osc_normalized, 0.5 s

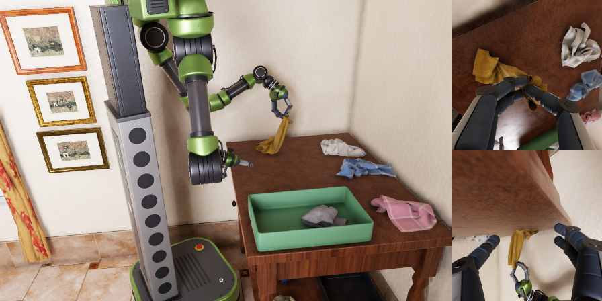R 319 -63 824, 69 46 -56, -55 84 0, 89, tips 0 -54 145, 12 52 147, -12 53 146. L 645 56 944, 16 -20 -97, 60 -76 25, 0, tips 0 5 140, 12 -7 144, -12 -7 144. Base. Camera -327 -1252 1542, 39 81 -43, 89 -46 -5

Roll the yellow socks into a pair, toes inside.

[0.000, 0.000, 0.000, 0.000, 0.000, 0.000, -0.41, 0.000, 0.000, 0.000, 0.000, 0.000, 0.000, 0.000, 0.000, 0.000, -0.182, -0.150, 0.442, -0.132, -0.072, -0.311, 1.00, 0.000, 0.000, 0.000, 0.000, 0.006, 0.000, 0.000, 0.007, -0.003, 0.000, 0.000, 0.000]
